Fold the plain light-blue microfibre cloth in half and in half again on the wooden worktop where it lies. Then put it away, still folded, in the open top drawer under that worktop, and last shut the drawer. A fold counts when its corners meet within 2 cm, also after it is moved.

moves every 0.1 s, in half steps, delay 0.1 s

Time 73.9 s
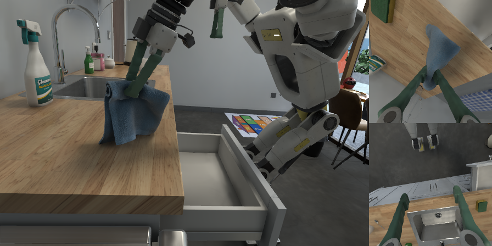C520 R538495545500600500508500400124e548415617 L469531384459591506547527416010e568459410

L453468584515488510500
L454470582515490510500
L460474569514492509500
L469480554510492507500e498494504
L483488532507496503500e499496502
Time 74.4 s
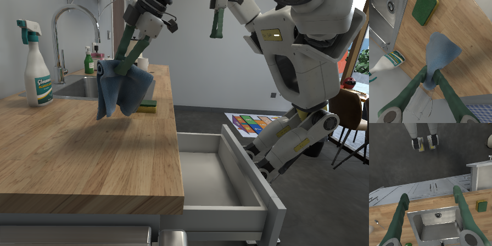C520 R538495545500600500508500400124e548415617 L457523405451586513553541425010e566459412

Le501500498
hold
hold
hold
hold
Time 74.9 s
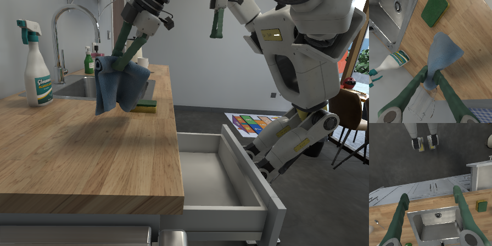C520 R538495545500600500508500400124e548415617 L454521409450585514553544428010e566458412

L500500500502498501500
hold
hold
hold
hold
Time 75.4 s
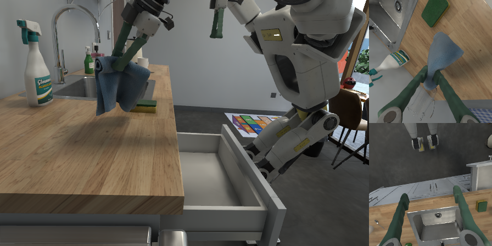C520 R538495545500600500508500400124e548415617 L454521409449585515553544428010e566458412

hold
hold
hold
hold
hold
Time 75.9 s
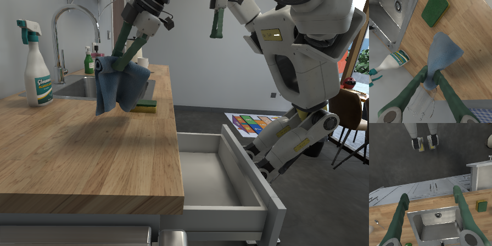C520 R538495545500600500508500400124e548415617 L454521409449585515553544428010e566458412

hold
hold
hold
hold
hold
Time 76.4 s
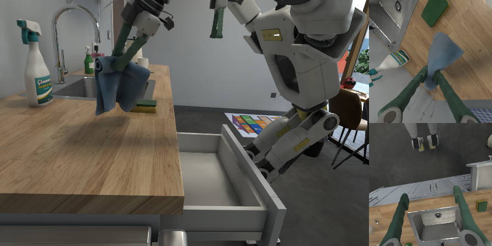C520 R538495545500600500508500400124e548415617 L454521409449585515553544428010e566458412

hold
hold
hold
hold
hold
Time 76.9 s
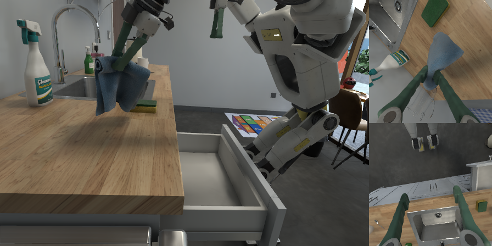C520 R538495545500600500508500400124e548415617 L454521409449585515553544428010e566458412

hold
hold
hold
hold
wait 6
L498524504508500506500
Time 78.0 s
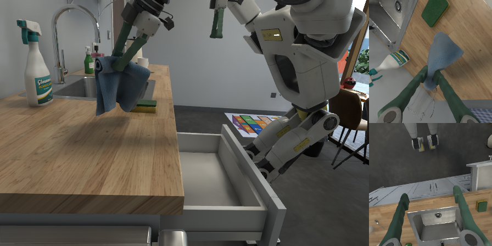C520 R538495545500600500508500400124e548415617 L454521409449585515553544428010e566458412

L498546504514502513500
L508548484518502518500
L518536462519504516500
L526524450517504515500
L528514447516504512500
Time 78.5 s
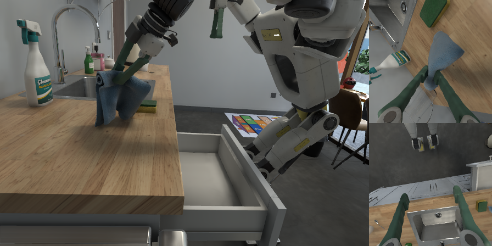C520 R538496545500600500508500400124e548415617 L456531406442578524547557433009e574468403

L528512442514504511500
L525514443513504511500
L525516448511504510500
L521514457509504509500
L515508474
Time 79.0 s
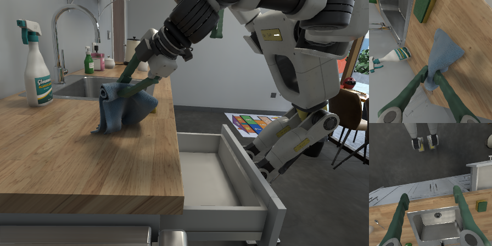C520 R538495545500600500508500400124e548415617 L463534391436568536539569439009e582475397

hold
hold
hold
L500500500502502501500
hold
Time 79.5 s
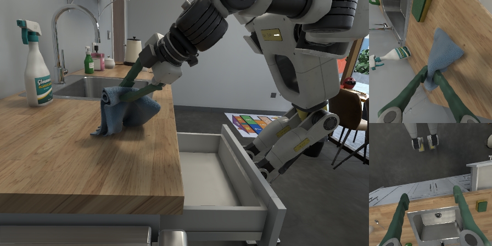C520 R538495545500600500508500400124e548415617 L465535388435566537537571440009e583476396

hold
L499500502
hold
hold
hold
